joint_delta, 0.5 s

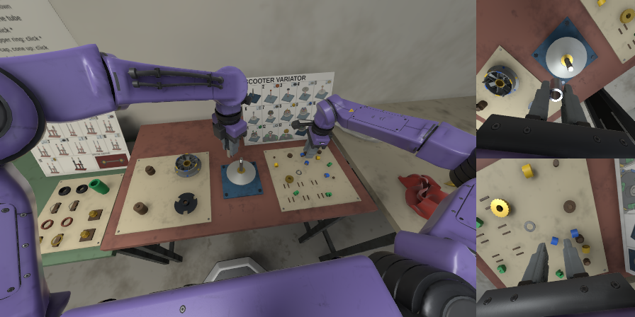R joints 114 65 56 98 71 92 -77, 510 -366 79, 0 0 -100, 98 -19 0, 28. L joints 139 -3 48 84 -8 -79 -158, 476 -39 199, 0 0 -100, -82 -58 0, 23. Torso joints 702. Base. Head -9 53. Camera 124 -12 604, 60 -9 -80, -15 -99 0

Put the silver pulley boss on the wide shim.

R501500500500500501499500 L467468553435496447494477
